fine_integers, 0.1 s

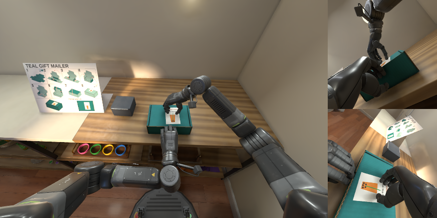R 507 -49 893, 1 1 -100, 28 96 1, 32, tips 13 24 123, 21 71 125, 4 71 125, -13 73 122, -28 75 109. L 395 -43 851, 71 -2 -70, -70 1 -71, 21, tips 15 -28 124, 21 -64 125, 4 -64 125, -13 -65 122, -28 -67 109. Base. Head 0 45. Camera 96 -1 1371, 67 0 -74, 0 -100 0
50724,-4865,89348,4384,31010,157,3194,1292,2424,12333,2086,7143,12499,405,7093,12484,-1270,7348,12207,-2767,7469,10906,39465,-4338,85082,-17455,17791,-7463,2090,1491,-2833,12385,2081,-6427,12493,410,-6417,12480,-1274,-6515,12188,-2775,-6670,10875,0,0,0,-13,7839

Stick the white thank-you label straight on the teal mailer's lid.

48047,-4913,88665,4368,31124,108,3420,1544,2203,12389,2100,7131,12517,416,7168,12534,-1273,7339,12207,-2761,7456,10905,39495,-4346,85078,-17459,17797,-7458,2109,1476,-2842,12386,2077,-6393,12494,414,-6413,12485,-1278,-6528,12191,-2808,-6670,10870,-7,-9,-1,-35,7843
